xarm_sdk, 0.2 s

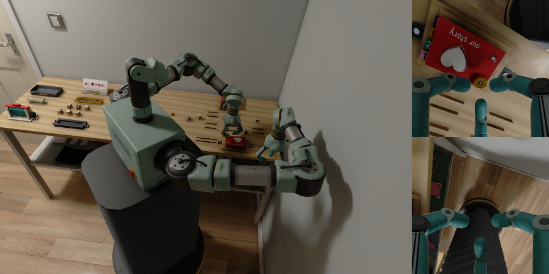R 470 -255 165, 0 0 -100, -84 -54 0, 36, tips 0 -26 133, 23 13 133, -22 13 133. L 522 53 57, 0 -1 -100, -97 -23 1, 30, tips 0 23 133, 20 -12 133, -20 -11 133. Base. Camera -231 -637 990, 47 55 -69, 79 -61 5
right.set_servo_cartesian([470.1, -255.3, 165.4, 180.0, 0.2, -57.4])
right.set_gripper_position(216)
right.move_thumb(0.0, -26.3, 132.9)
right.move_index(22.6, 13.0, 133.1)
right.move_middle(-22.2, 13.2, 133.1)
left.set_servo_cartesian([521.9, 53.2, 57.4, 179.6, -0.3, -76.5])
left.set_gripper_position(178)
left.move_thumb(0.0, 22.5, 132.9)
left.move_index(20.0, -11.6, 132.5)
left.move_middle(-20.2, -10.7, 133.1)
base.move(0.0, 0.0, 0.0)

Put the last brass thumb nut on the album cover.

right.set_servo_cartesian([469.8, -255.3, 165.5, 179.9, 0.2, -57.4])
right.set_gripper_position(214)
right.move_thumb(0.0, -26.4, 133.0)
right.move_index(22.6, 13.0, 133.0)
right.move_middle(-21.5, 12.8, 133.0)
left.set_servo_cartesian([513.5, 76.3, 60.6, 179.6, -0.2, -68.0])
left.move_thumb(0.0, 22.7, 133.0)
left.move_index(19.4, -11.5, 132.4)
left.move_middle(-20.1, -10.7, 133.1)
